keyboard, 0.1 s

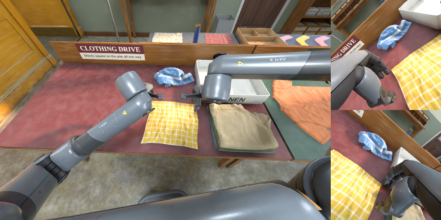R 139 453 378, 0 100 1, 10 -1 99, 42, tips 17 17 123, 26 76 125, 6 76 124, -15 76 121. L -76 460 393, -1 100 0, -10 0 -99, 42, tips 16 -18 123, 26 -76 125, 6 -76 124, -15 -76 121. Base. Head -8 53. Camera 621, 0 80 60, 100 0 0

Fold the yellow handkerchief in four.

R> f7 L> f7
